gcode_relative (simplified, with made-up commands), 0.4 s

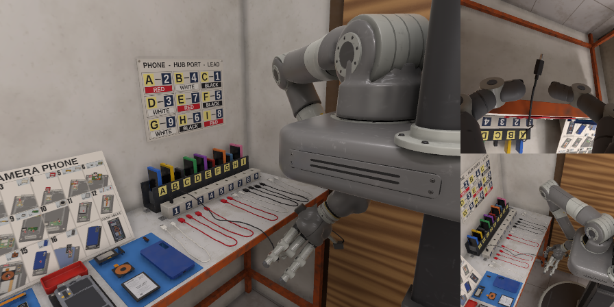R 321 -105 747, 63 25 -74, -37 93 0, 27, tips 0 -26 158, 30 124 157, 0 24 160, -30 124 157. Base. Camera -108 535 1267, 68 -68 -27, -72 -70 -4

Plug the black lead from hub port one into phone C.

G91 G1 X3.2 Y1.4 Z1.9 A-2.0 B9.7 C-2.5 S27.2
